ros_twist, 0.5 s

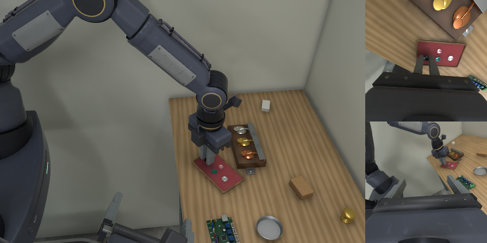R 423 -194 240, 13 93 -34, 89 -26 -38, 110. L 570 99 29, 0 0 -100, 50 -87 0, 14. Camera 437 -515 744, 8 72 -68, 99 -11 0

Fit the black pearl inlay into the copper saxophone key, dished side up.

right_twist: {linear: {x: 0.000, y: 0.000, z: 0.000}, angular: {x: 0.00, y: 0.00, z: 0.00}}
right_gripper: {position: 0.110}
left_twist: {linear: {x: 0.118, y: -0.001, z: 0.066}, angular: {x: 0.00, y: 0.00, z: 0.35}}
left_gripper: {position: 0.009}
